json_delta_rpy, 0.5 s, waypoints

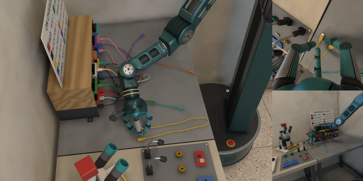R 369 493 48, -23 31 -92, 16 -92 -35, 24, tips 0 -15 153, 28 16 153, -13 7 153. Base. Camera 245 1081 1058, 13 -61 -78, -99 -14 -6

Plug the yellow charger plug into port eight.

{"arm": {"position": {"x": -1.2, "y": -7.7, "z": 1.5}, "rotation": {"roll": -5.1, "pitch": -7.1, "yaw": 2.8}, "grip": 0.16, "thumb": {"thumb_x": 0.0, "thumb_y": 0.1, "thumb_z": -0.5}, "index": {"index_x": -0.8, "index_y": -0.7, "index_z": -0.1}, "middle": {"middle_x": 0.4, "middle_y": -0.1, "middle_z": -0.3}}, "base": {"forward": 0.1, "left": 0.0, "turn_left": 0.0}}
